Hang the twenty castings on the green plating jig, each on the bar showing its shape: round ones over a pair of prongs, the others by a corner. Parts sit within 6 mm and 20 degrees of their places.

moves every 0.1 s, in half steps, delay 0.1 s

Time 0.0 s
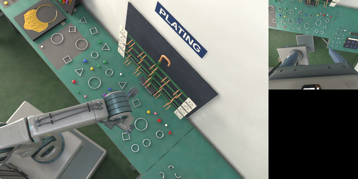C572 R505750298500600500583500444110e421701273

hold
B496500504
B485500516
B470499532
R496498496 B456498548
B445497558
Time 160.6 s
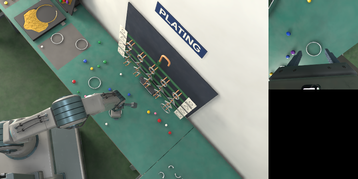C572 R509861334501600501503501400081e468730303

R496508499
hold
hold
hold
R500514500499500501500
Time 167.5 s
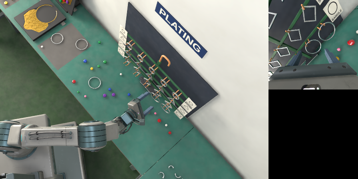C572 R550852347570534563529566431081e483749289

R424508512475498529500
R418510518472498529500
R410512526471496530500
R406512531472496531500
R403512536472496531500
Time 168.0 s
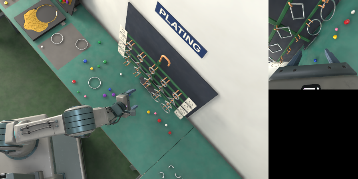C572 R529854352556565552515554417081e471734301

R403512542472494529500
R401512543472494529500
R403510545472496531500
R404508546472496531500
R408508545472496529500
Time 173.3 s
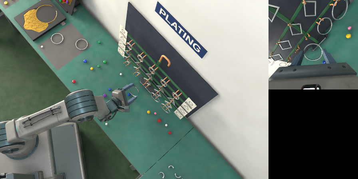C572 R535850358570535562529566431067e477745310

R528490500518500484500
R517494503510500493500
R510498504
hold
R500500503
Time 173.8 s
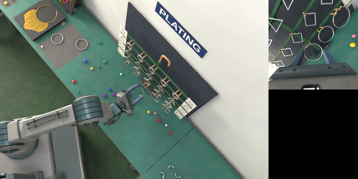C572 R540849359572524565534569436067e481749309

hold
hold
R510498510
R521496521
R527500527499500499500
R524506524
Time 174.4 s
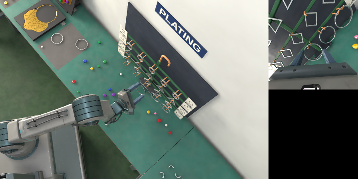C572 R543848362572525565534569436067e480750310

R517514517
R511518511
R504518504
R501512501
hold
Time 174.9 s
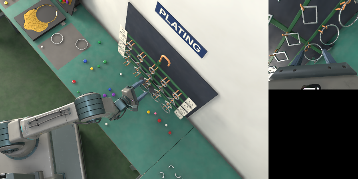C572 R546852365572525565534568436067e482754312

R500502500
hold
hold
R500502500500500500514
hold
hold
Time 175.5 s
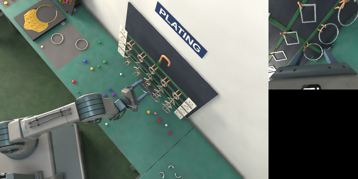C572 R546853365572524565535568436081e482755312

hold
hold
hold
R489494489
R473490482499500501500
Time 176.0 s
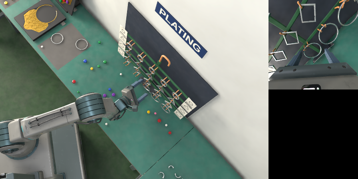C572 R545852364572524565535568436081e482754312

R448484485496498507500
R426480498489494514500
R408476514483490520500
R400476525479490524500
R394478539476490527500
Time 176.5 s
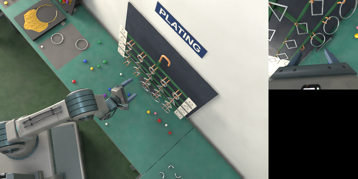C572 R526847365565540565529565430081e472738313

R393482549475490529500
R397486559475490531500
R402492563475492531500
R406496570473494530500
R409502576472494529500
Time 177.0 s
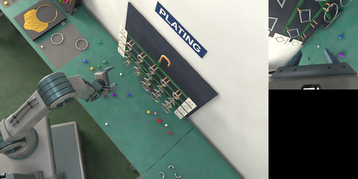C572 R500844380545569557518555418081e452723321

R414506581471494530500
R417512581471496530500
R420516584469496529500
R422520586471496527500
R427524585469498526500
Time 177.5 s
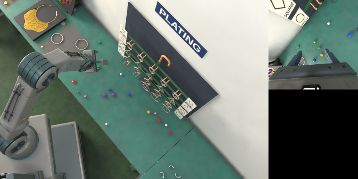C572 R478847402522590537510536407081e437723338

R431528584468500524500
R434532587469500520500
R440536587469502517500
R448538578472502514500
R457538567476502513500
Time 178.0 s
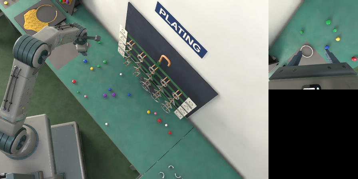C572 R462855425505599510505510401081e428739361

R471532547482502510500
R485526530486502506500
R494518514
R499510504
R500504500
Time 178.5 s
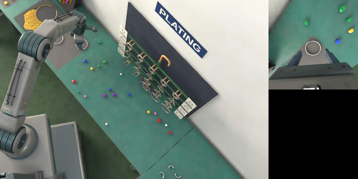C572 R458861432500600500503500400081e427750369

hold
hold
hold
R500514500
R500528500
R500538500e514524508
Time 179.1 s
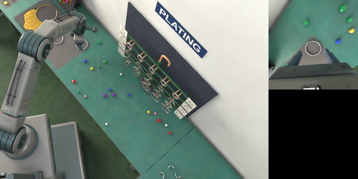C572 R458863432500600500503500400081e427752370

R500536500500498500500e513522507
R500526500
R500514500
hold
hold
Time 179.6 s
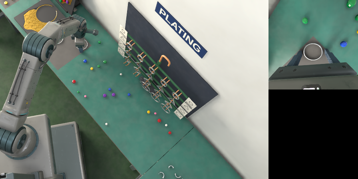C572 R458870432500600500504500400081e429756371

R501500501500500500475
hold
hold
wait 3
R500486500
R501472499501500499500
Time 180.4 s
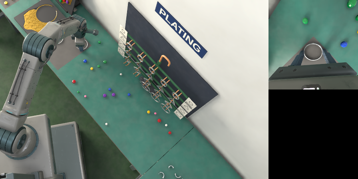C572 R458870432500600500504500400066e429755371

R508460494511502491500
R518460487521502484500
R532460476530502479500
R546466464531502474500
R562474451531502474500
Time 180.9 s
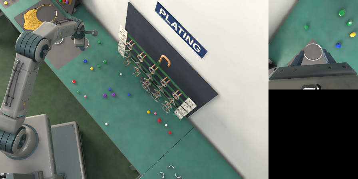C572 R463860429512598516504516401066e425740363

R570482440531502474500
R580488430529502473500
R584490426529502473500
R584490423528502471500
R583490419529504470500
